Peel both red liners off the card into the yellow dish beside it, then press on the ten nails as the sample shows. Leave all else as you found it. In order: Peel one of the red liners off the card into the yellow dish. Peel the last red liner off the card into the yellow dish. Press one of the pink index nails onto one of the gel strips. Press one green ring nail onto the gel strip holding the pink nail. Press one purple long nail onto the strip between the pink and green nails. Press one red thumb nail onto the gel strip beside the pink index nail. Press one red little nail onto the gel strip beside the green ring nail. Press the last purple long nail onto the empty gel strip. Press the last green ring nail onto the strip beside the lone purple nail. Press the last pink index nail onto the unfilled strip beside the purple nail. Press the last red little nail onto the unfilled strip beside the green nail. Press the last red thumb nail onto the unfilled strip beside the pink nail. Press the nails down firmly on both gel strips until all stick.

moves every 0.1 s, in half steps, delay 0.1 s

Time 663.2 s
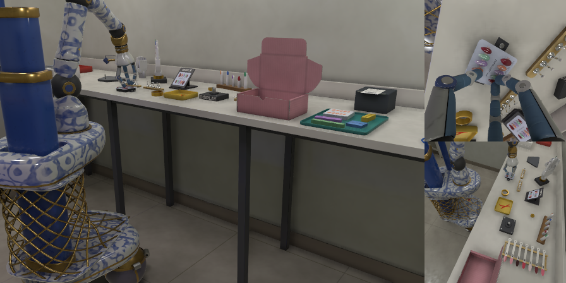C518 R398578736511598516560480577017t500467647i507504647m493504647e374484653

R502504501t500498500
Rt500496500
Rt500494500
Rt500493500
Rt500493501
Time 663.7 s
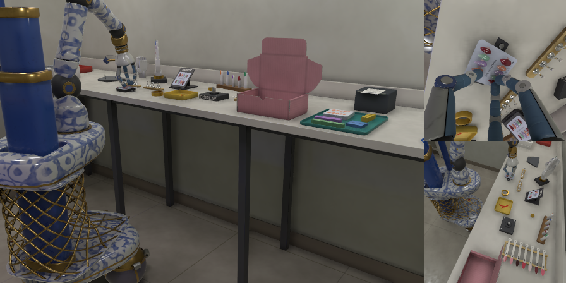C518 R398578736511598516560480577018t500466646i507504647m493504647e374484653

hold
Rt500495502
R501496498t500496503
R500492496t500497503
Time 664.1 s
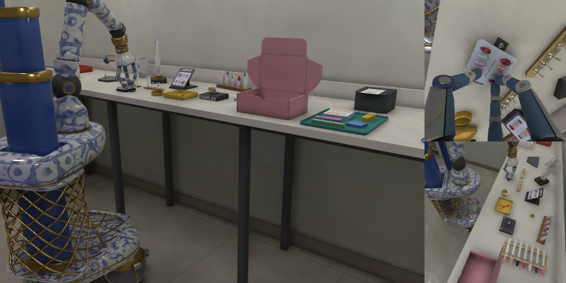C518 R398578736511598516560480577019t500464646i507504647m493504647e374484653

R502492488t500500503
R502496479t500503500
R503502481t500503499
R502508492t500502498
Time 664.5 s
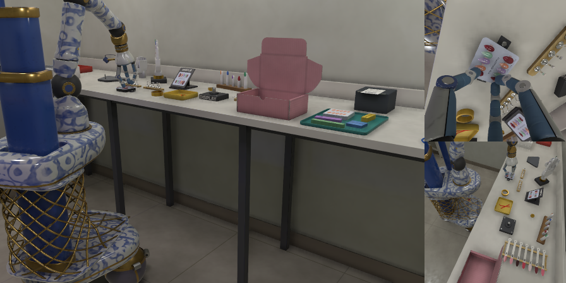C518 R398577733512598517560480577020t500463649i507504647m493504647e371483650

R503506499
R500504500t500500499
Rt500500499
Rt500500499
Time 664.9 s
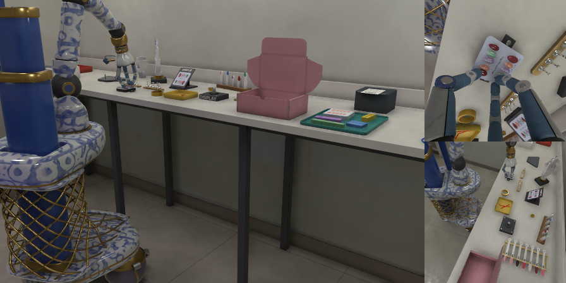C518 R399578732512598517560480577019t500464646i507504647m493504647e371483651

Rt500500499
R500500500t500501499
hold
Rt500501500
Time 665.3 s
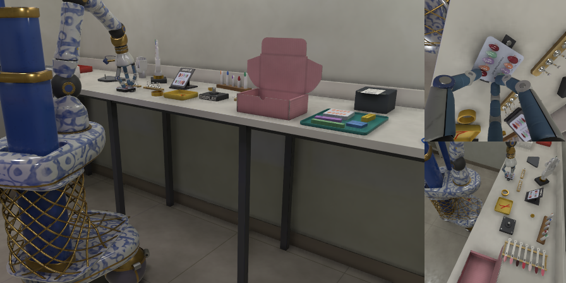C518 R399578733512598517560480577019t500465645i507504647m493504647e371483651

Rt500499501
hold
Rt500499501
Rt500499501
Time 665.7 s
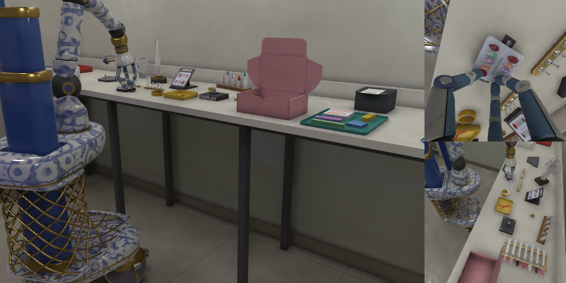C518 R399578733512598517560480577019t500465646i507504647m493504647e371483651

R500502500t500500501
hold
hold
hold
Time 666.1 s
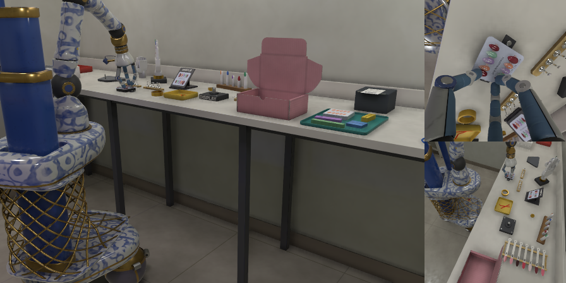C518 R398578732512598516560480577018t500465647i507504647m493504647e371483651

hold
Rt500499500
Rt500499499
hold
Rt500499499
hold
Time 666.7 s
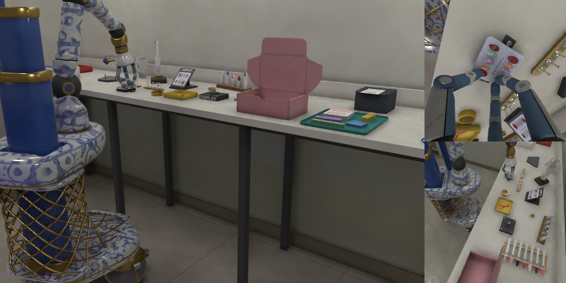C518 R399578733512598516560480577019t500465646i507504647m493504647e371483651

Rt500499500
Rt500500501
Rt500500502
Rt500501503
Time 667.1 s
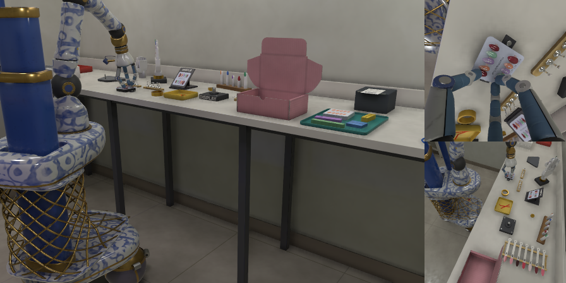C518 R399578732512598517560480577019t500465646i507504647m493504647e371483651

hold
hold
Rt500499500
Rt500498498
Rt500497497
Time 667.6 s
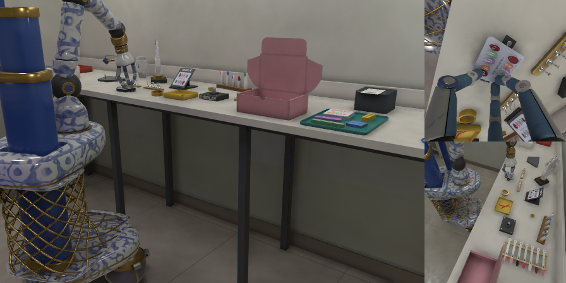C518 R398578732511598516560480577018t500466647i507504647m493504647e371483651

Rt500496497
Rt500497498
Rt500499500
Rt500501502
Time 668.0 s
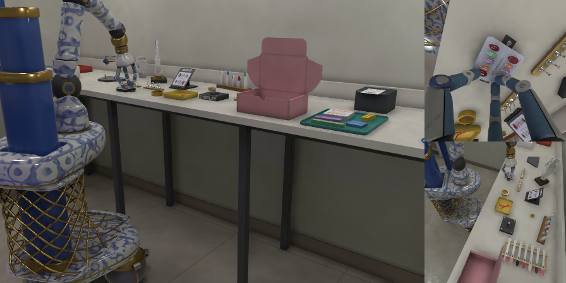C518 R399578733512598517560480577020t500462644i507504647m493504647e371483651

R500498500t500502502
R500496500t500502502
R500494500t500504501
R500494500t500503501
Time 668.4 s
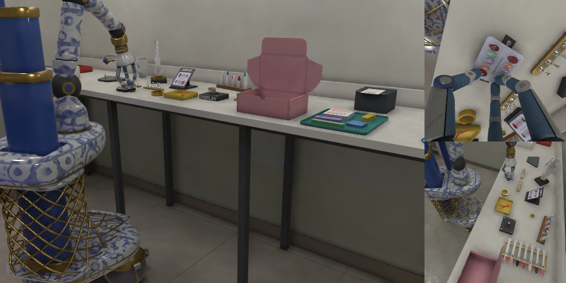C518 R399577732512598517560480577019t500465647i507504647m493504647e371483650

Rt500501500
Rt500499500
hold
Rt500499500
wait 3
R496498507
R493498514
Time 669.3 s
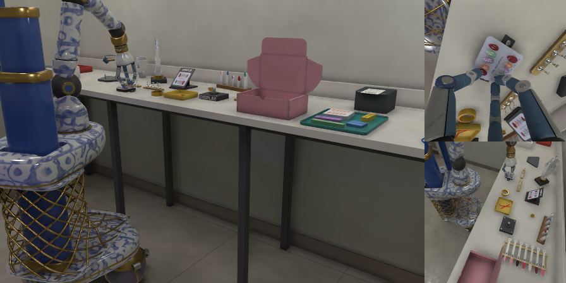C518 R398577733512598517560480577019t500465647i507504647m493504647e371483651

R486498522
R483500525
R486502522
R493504514
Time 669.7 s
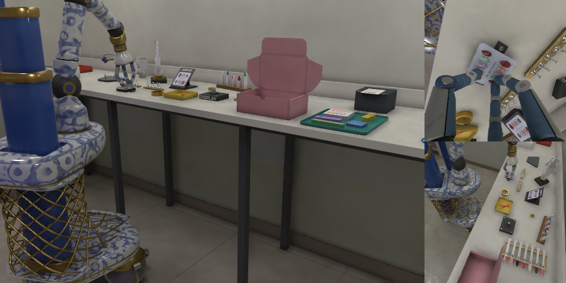C518 R395577737512598516560480577019t500465647i507504647m493504647e373484654

R497506505
hold
R500504500t500499500
R500504500t500499499
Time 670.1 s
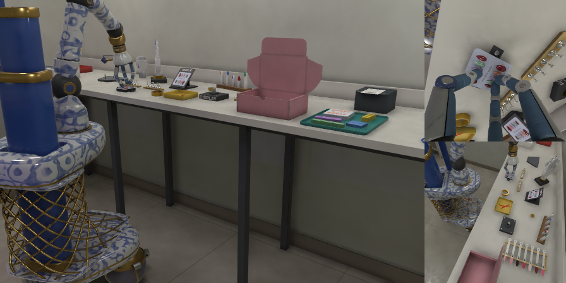C518 R395578738512598516560480577018t500465647i507504647m493504647e374484654

R500504500t500498499
R500504500
hold
Rt500498501
Rt500498502
Rt500499503
hold
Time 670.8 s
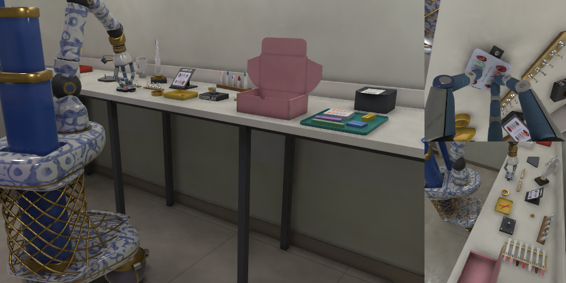C518 R395578738512598516560480577018t500465646i507504647m493504647e374484654

hold
Rt500497501
Rt500496500
Rt500495500
R499502497t500494499
R495498493t500494499
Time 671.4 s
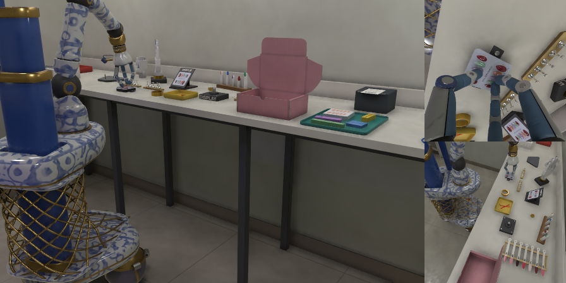C518 R395578738511598516560480577019t500464646i507504647m493504647e374484654

R494498490t500495499
R496502491t500501500
Rt500503501
Rt500504501
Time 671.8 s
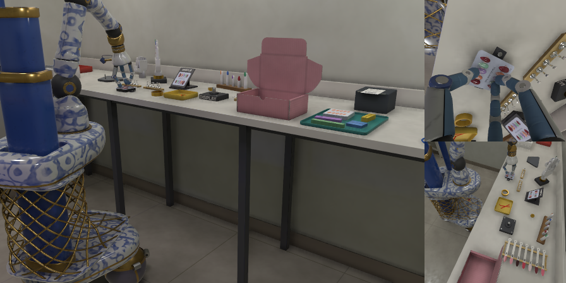C518 R394578737512598517560480577021t500461646i507504647m493504647e372483653

R500502500
Rt500502500
Rt500503500
Rt500504500
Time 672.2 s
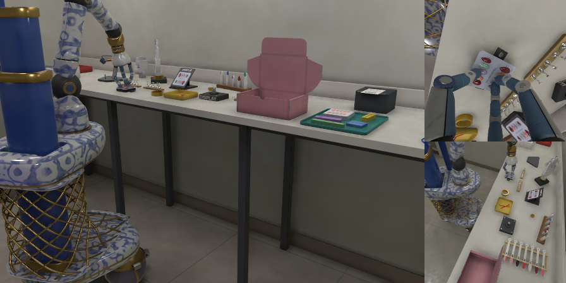C518 R394578736512598516560480577019t500464647i507504647m493504647e372483653

Rt500505500
Rt500505499
Rt500503499
Rt500500499
Rt500496500
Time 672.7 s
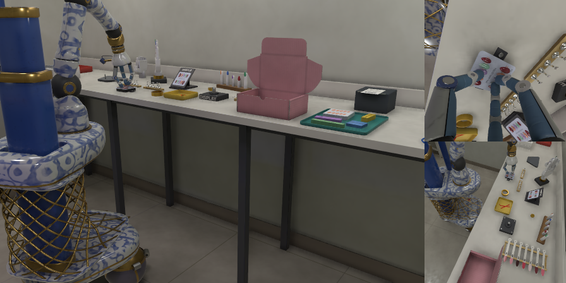C518 R394578737512598516560480577016t500468646i507504647m493504647e372484653

Rt500493500
Rt500491501
R500496500t500492501
R500492500t500496501
